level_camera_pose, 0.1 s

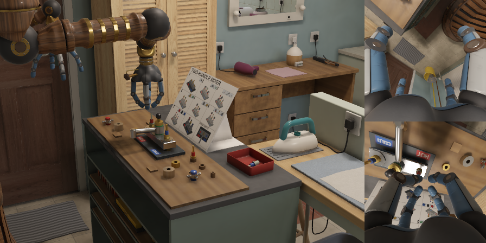R -155 706 2129, 0 100 1, 2 -1 100, 28, tips 0 -24 179, 23 0 179, 0 24 179, -23 0 179. L -577 601 2293, 0 100 0, 43 0 -90, 195, tips 0 110 179, 110 0 179, 0 -110 179, -110 0 179. Base. Camera 884, 0 35 94, 100 1 0
R461677782500600501502499600028t500500500i500500500m500500500r500500500 L356650823500600500543500410195t500500500i500500500m500500500r500500500 B500500500

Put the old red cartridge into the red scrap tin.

R464679779500600500527500596028i501500500
